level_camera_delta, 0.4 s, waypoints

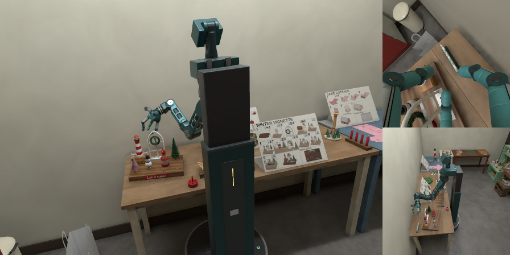R -363 563 1488, -57 82 -2, 71 50 50, 46, tips 0 -31 153, 27 16 153, -27 16 152. Base. Camera 783, -4 36 93, 100 10 0

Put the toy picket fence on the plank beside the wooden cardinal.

R433648497501489511501t500500500i500500500m500500500
